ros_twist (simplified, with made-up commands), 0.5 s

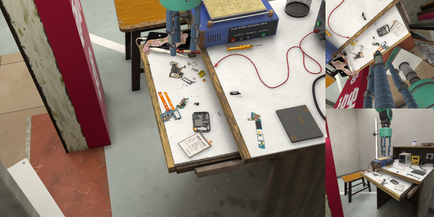R 276 698 243, -1 -1 -100, 93 -37 0, 47. Camera 883 212 904, -54 36 -76, 62 79 -6

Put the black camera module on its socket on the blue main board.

twist: {linear: {x: 0.127, y: 0.151, z: -0.160}, angular: {x: 0.00, y: 0.00, z: 1.78}}
gripper: {position: 0.024}
